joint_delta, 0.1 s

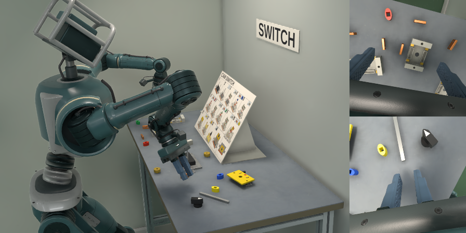R joints 113 18 -128 129 -103 81 -20, 361 -154 869, 31 -39 -87, -78 -62 0, 22. L joints 111 72 -112 109 101 -95 36, 377 362 931, -18 1 -98, 0 100 1, 110. Torso joints 347. Base. Camera 29 -1456 1586, 21 91 -35, 97 -25 -7

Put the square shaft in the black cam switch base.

R503537481483481489454500 B500500500
